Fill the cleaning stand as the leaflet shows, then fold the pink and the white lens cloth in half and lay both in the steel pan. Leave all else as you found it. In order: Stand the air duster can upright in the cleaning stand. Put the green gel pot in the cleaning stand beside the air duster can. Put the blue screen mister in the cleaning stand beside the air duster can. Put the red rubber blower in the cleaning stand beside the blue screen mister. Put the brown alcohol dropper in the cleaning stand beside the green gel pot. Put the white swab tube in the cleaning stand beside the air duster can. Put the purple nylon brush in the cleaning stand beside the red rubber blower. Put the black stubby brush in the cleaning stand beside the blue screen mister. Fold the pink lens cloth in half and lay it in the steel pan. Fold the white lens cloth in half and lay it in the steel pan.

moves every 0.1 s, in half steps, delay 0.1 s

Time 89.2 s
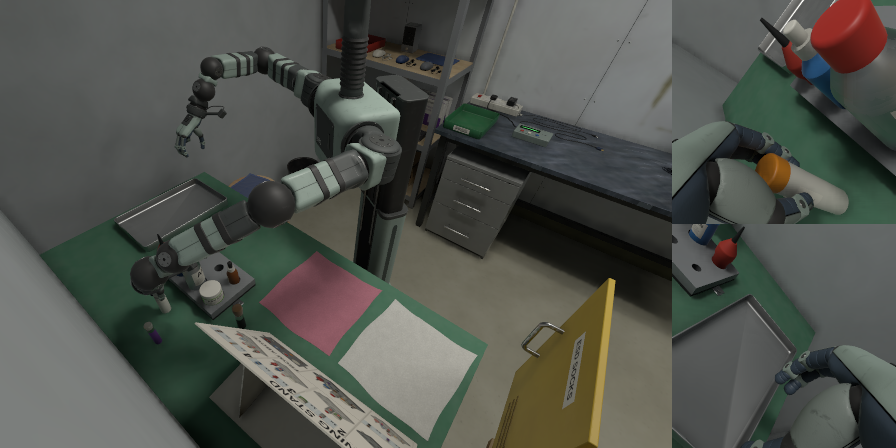C543 R382653500500600500438500422055t513506604i520573605m506573605r491533556e438601573 L392683372500600500579500438018t513474603i520442605m505444604r492466550e473604372

L504460500
L504432500
L504408500r500499499
L506396502e518444497
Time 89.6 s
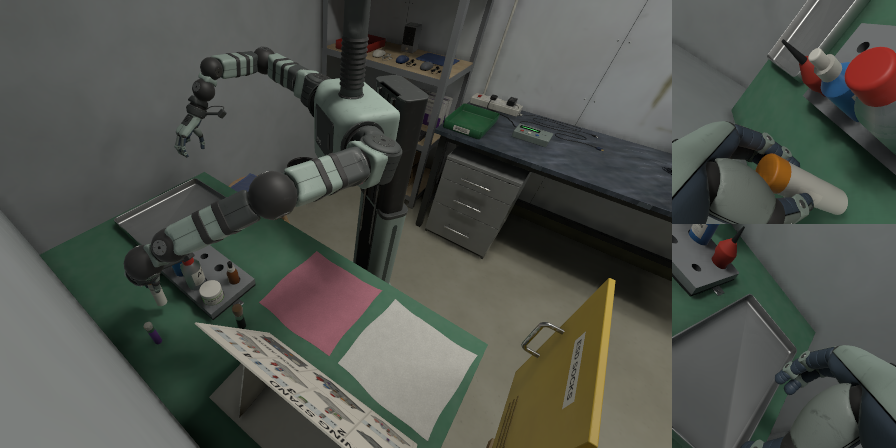C543 R382653500500600500438500422055t513506604i520573605m506573605r491533556e438601573 L392672372500600500579500438018t513474604i520443605m505444604r492466549e475598371

L510392506
L518394516500500500500m500506499r500499499
L527400529
L541416547
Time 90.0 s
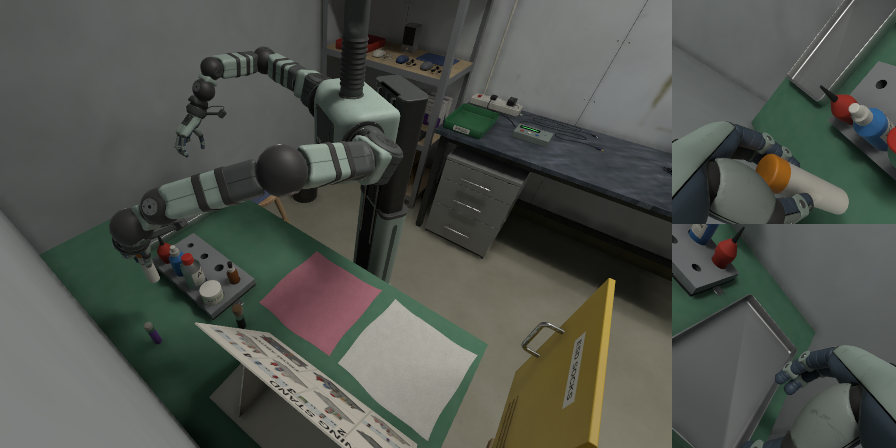C543 R382653500500600500438500422055t513506604i520573605m506573605r491533556e438601573 L395649375500600500579500438018t513474604i520443605m505444605r492465548e480583370

L554438562t502483494i499510497m500507497
L566466572t502485494
L570492578t502482494i499511497m500508497
L568524576t503480492i498512496m500508497e536492483
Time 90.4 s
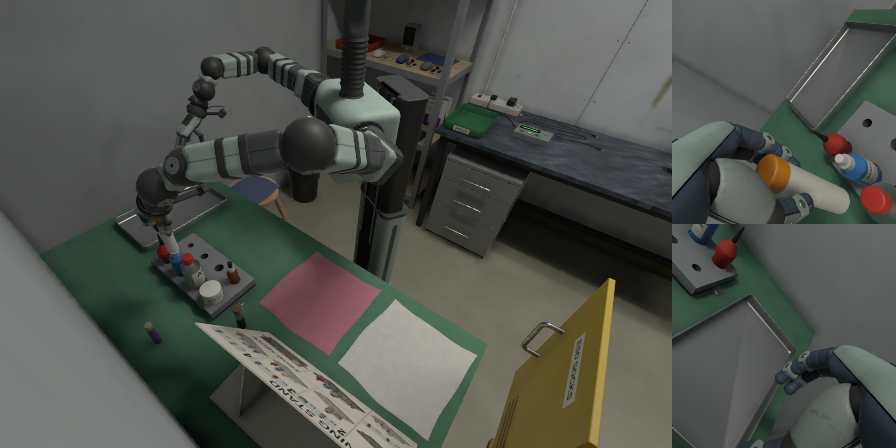C543 R382653500500600500438499422055t513506604i520573605m506573605r491533556e438601573 L407638389500600499579500438018t513474604i520443605m505445605r492464547e492570369

L562550570t503479492m500509497e521510481
L547574553t503477491i498514496m499510496
L533592535
L519600519t503480493i498512497m500508497
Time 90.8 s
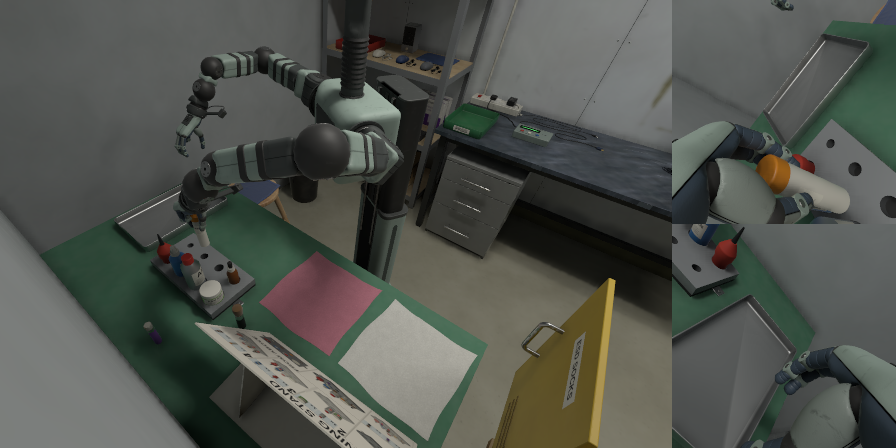C543 R382653500500600500438499422055t513506604i520573605m506573605r491533556e438600572 L418650402500600500579500438017t513474604i520443605m505445605r492464547e497570365

L510594508t502485495i498510497m500506498r500499499
L506574502
L504548500
L502524500
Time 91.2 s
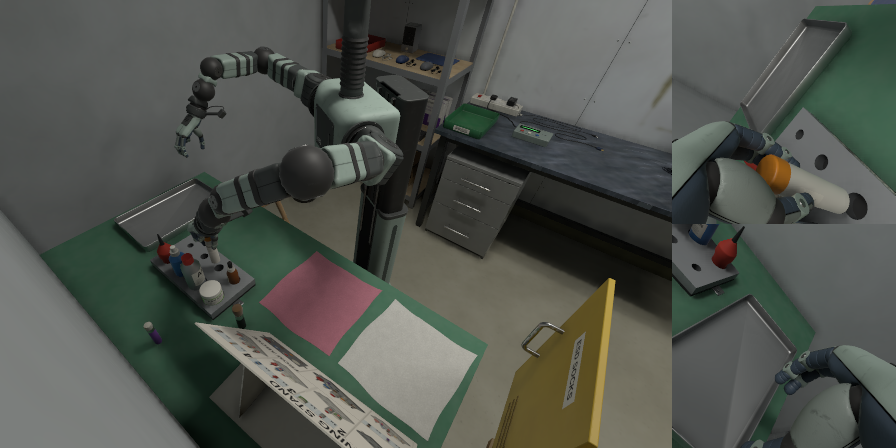C543 R382654500500600500438500422055t513506604i520573605m506573605r491533556e438601572 L420669404500600500579500438018t513474604i520443605m505445605r492463546e492579363

hold
hold
hold
L504500498
L506504498
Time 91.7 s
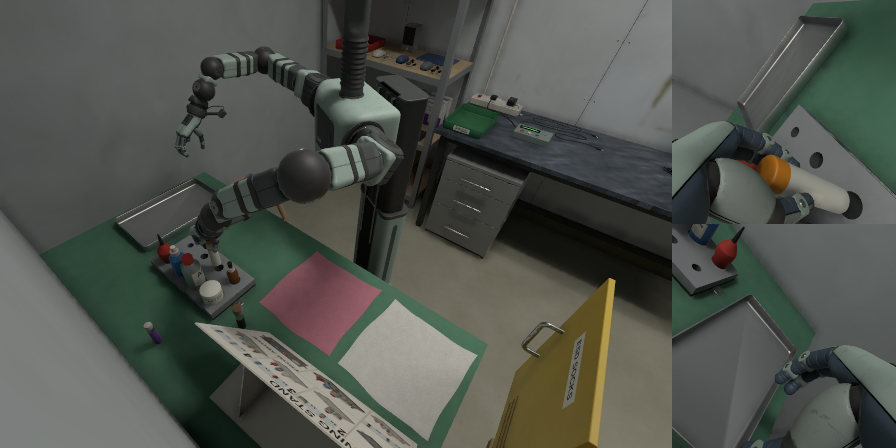C543 R382653500500600500438500422055t513506604i520573605m506573605r491533556e438601572 L420671404500600500579500438018t513474604i520443605m505445605r492463546e490581363

L508508498
L508508498
L508508498
L506508500
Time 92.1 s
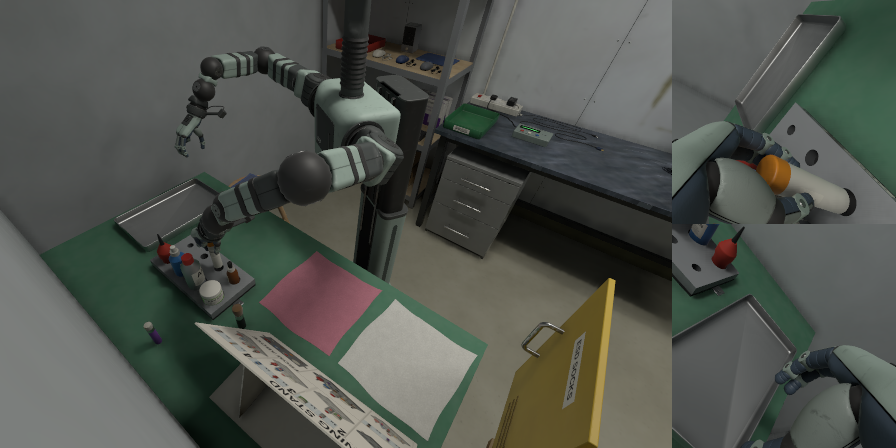C543 R382653500500600500438500422055t513506604i520573605m506573605r491533556e438601572 L421673404500600500579500438018t513474604i520443605m505445605r492463546e491581363

L504508500
L500508500
L498508500
L500510500
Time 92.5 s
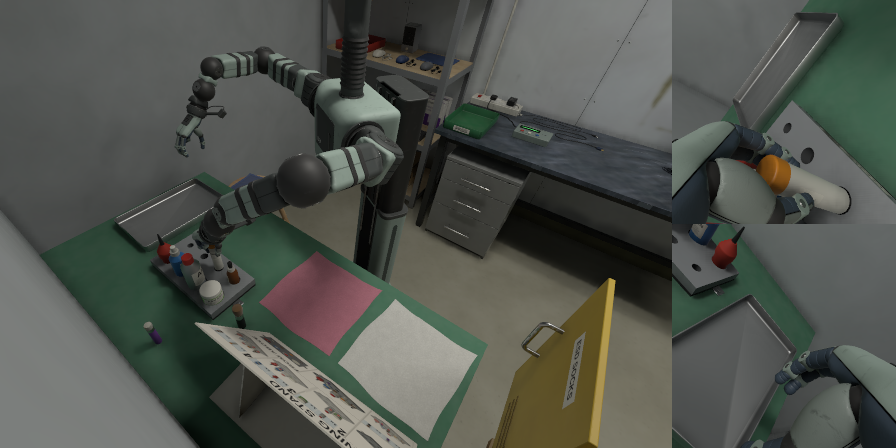C543 R382653500500600500438500422055t513506604i520573605m506573605r491533556e438601572 L421675404500600500579500438018t513474604i520443605m505445605r492463546e490583363

L504510498
L504510498
L502508500t501484495m501505499
L502510500
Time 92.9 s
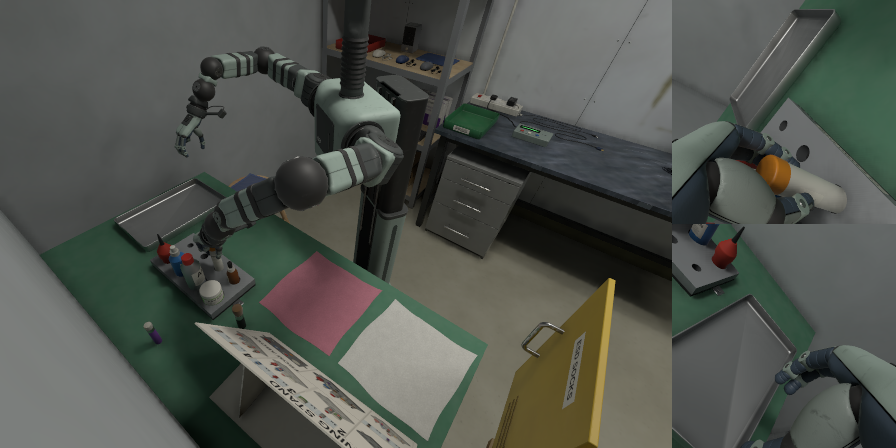C543 R382653500500600500438500422055t513506604i520573605m506573605r491533556e438601572 L421677404500600500579500438018t513474604i520443605m505445605r492463546e489584363

L502510500
L502510500
L502510498
L504510498
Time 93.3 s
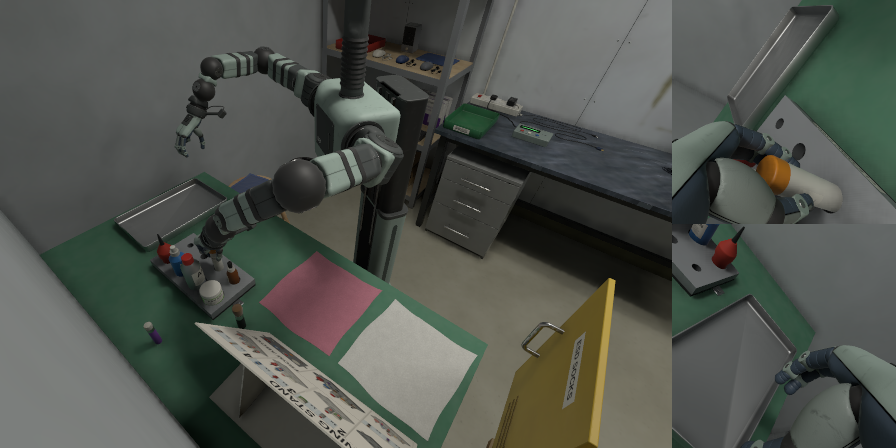C543 R382653500500600500438500422055t513506604i520573605m506573605r491533556e438601572 L421680404500600500579500438018t513474604i520443605m506444605r492463546e488586363

L504510500
Le498512498
L502498500t503480492i499512496m499508497
Lt503479492
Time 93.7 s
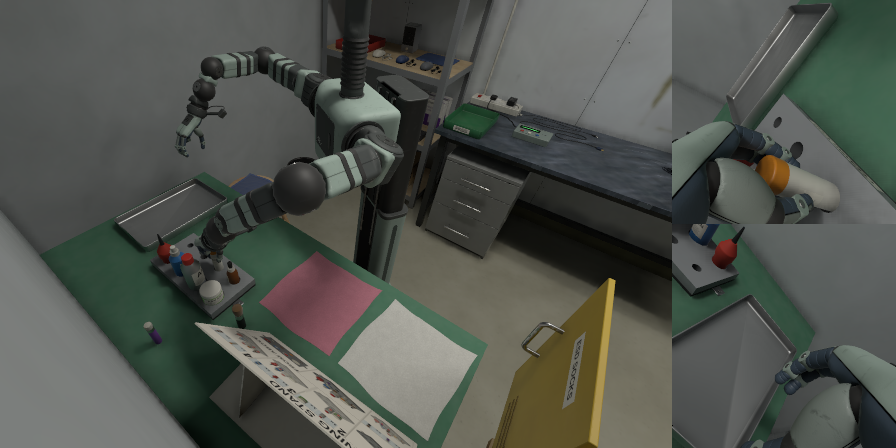C543 R382653500500600500438499422055t513506604i520573605m506573605r491533556e438601572 L421681404500600500579500438018t512474604i520443605m505445605r492463546e488587363

hold
hold
hold
hold
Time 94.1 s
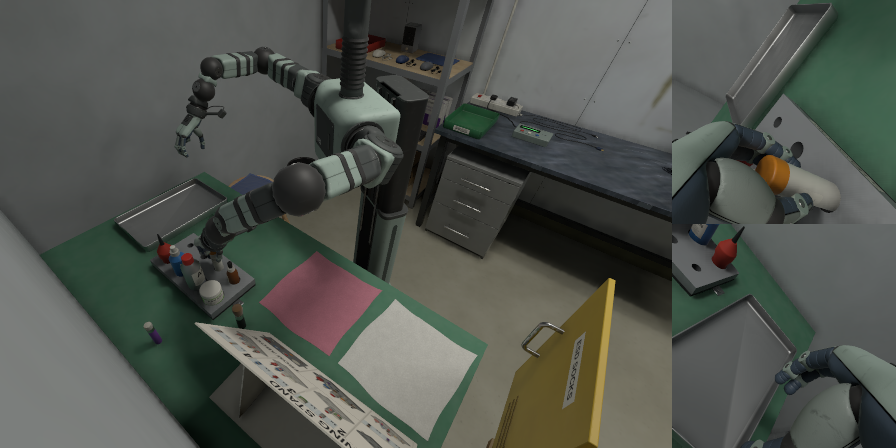C543 R382653500500600500438500422055t513506604i520573605m506573605r491533556e438601572 L421681404500600500579500438017t512474604i520443605m505445605r492463546e488587362

L504500498t503484495i498510498m500506498
Lt501495498i499503499m500502499
Lt500501500i500499500m500499500
Le494494506
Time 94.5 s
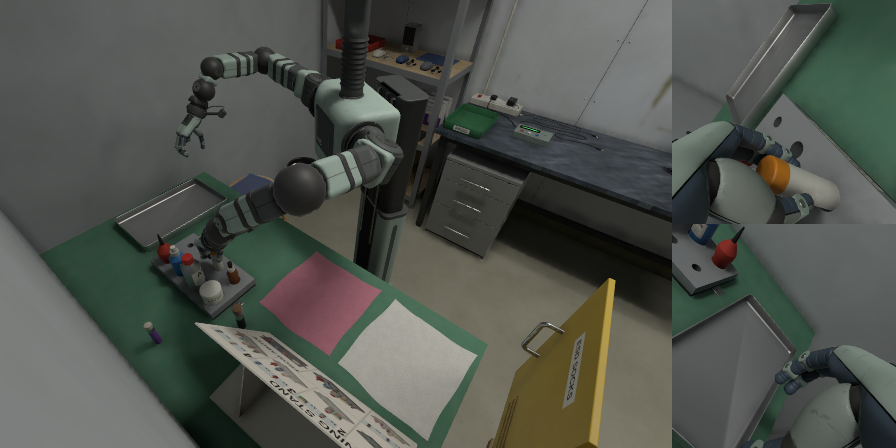C543 R382653500500600500438500422055t513506604i520573605m506573605r491533556e438601572 L421681403500600500579500438019t513475604i520443605m505444605r492463546e488587362

hold
Lm500499500
Lt500502500i500498500m500497500
Lt500504500i500495500m500495500
